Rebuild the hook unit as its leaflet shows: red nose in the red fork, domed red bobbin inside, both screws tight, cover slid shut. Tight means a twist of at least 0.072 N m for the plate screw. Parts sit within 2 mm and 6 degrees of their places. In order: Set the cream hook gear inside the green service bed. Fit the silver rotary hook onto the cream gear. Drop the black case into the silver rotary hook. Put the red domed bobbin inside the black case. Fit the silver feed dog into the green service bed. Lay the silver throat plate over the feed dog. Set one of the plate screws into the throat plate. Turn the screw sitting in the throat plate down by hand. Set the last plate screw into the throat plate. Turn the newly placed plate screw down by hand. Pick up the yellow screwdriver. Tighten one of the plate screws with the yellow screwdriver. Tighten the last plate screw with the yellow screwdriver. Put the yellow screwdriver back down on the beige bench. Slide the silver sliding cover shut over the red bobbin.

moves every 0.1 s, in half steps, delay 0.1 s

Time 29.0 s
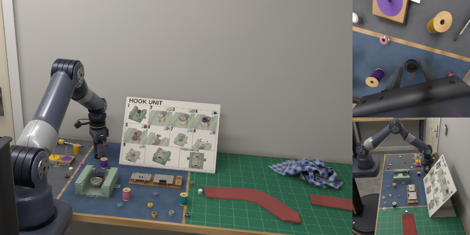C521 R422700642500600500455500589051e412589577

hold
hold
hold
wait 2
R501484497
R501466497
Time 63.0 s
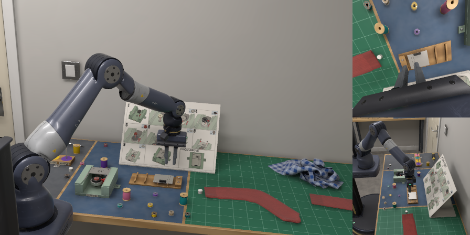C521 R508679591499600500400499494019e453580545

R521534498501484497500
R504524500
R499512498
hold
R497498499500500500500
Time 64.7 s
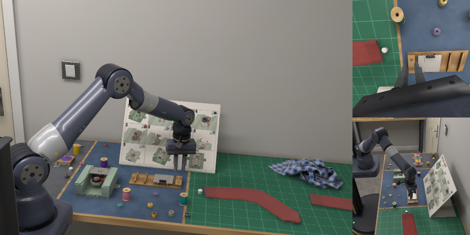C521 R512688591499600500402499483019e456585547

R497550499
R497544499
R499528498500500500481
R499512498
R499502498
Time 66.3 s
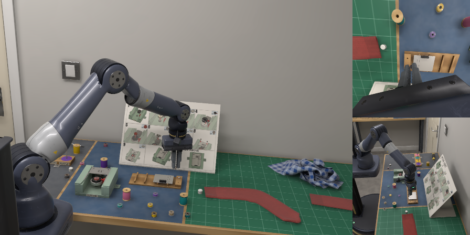C521 R505679591501600500407500463007e448575544

R411496505498416501500
R409498504498414501500
R406498503501412502500
R406498503501414502500
R404498504498414501500
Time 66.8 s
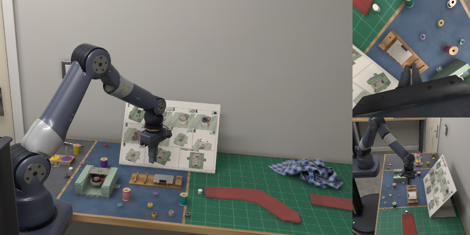C521 R481677592500600500462500408007e435566542

R405500506498414501500
R407500505501414502500
R409500504501414502500
R408500502500414500500
R413504504498418501500
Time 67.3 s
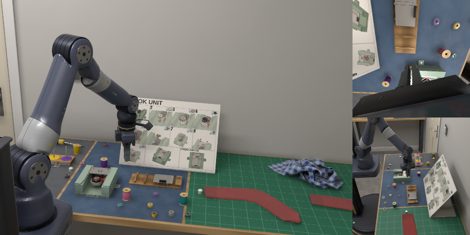C521 R455678593500600500542500409007e422560541

R433516504498438501500
R456530501501458502500
R478536500501478502500
R490530498
R497516499
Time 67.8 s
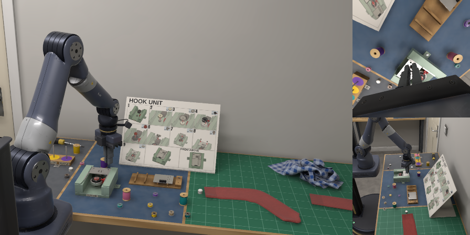C521 R442684594500600499576499435007e419561545

R500504500
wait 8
R501500497
hold
R502500499
hold
hold
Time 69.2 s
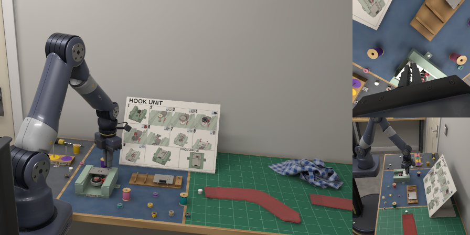C521 R442685594500600499576499435007e419562545

hold
R499502498
R499504498
R500508500
R500514500
R500516500
R499512498
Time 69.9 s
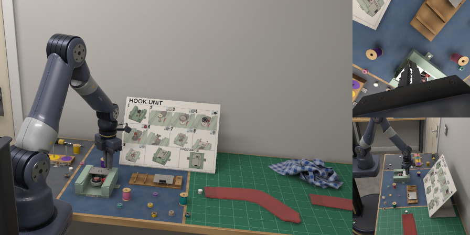C521 R442688594500600499576499435007e420563547

R501506497
hold
hold
R499502498500548500500
R499502498500598500500
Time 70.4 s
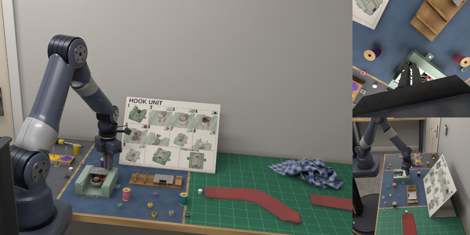C521 R442689594500600499566499425007e420563547

R499502498501618502500
R499502498503618501500
R500502500500620500500
R500502500500618500500
R500502500501620502500
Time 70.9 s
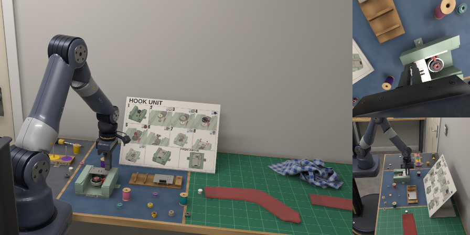C521 R442689594500600500463500407007e420563547

R500502500503618501500
R500502500501620502500
R500502500501618502500
R500502500500620500500
R500500500500620500500
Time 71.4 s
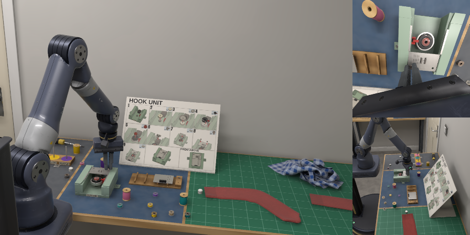C521 R442689594500600500400500491007e420563547

R500500500503620501500
R500500500503618501500
R500500500501618502500
R502500499501618502500
R502500499502618499500
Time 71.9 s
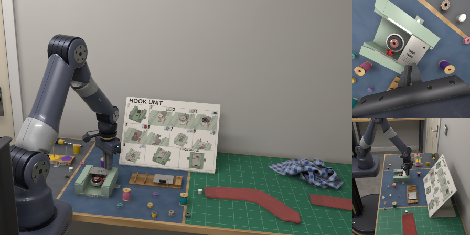C521 R442689594500600500448500585007e420563547

R502500499502618499500
R502500499503618501500
R502500499503620501500
R502500499500616500500
R502500499500618500500
